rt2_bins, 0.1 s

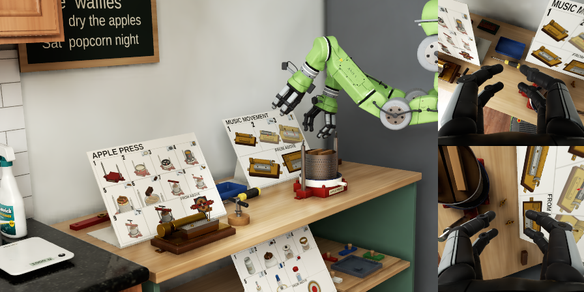R 588 -25 204, 34 12 -93, 92 -25 31, 50, tips 18 -33 147, 18 33 146, -18 33 147, -18 -33 147. L 574 284 335, 62 7 -78, 9 -100 -1, 27, tips 18 22 146, 18 -21 146, -18 -21 146, -18 21 147. Base. Camera -361 2073 592, 55 -82 -19, -83 -55 -4

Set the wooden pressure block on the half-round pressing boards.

0 134 112 122 130 111 125 154 128 128 128 128 128 128 128 128 128 128 128 128 128 128 128 128 128 128 201 128 128 128 128 128 128 128 128 128 128 128 128 128 128 128
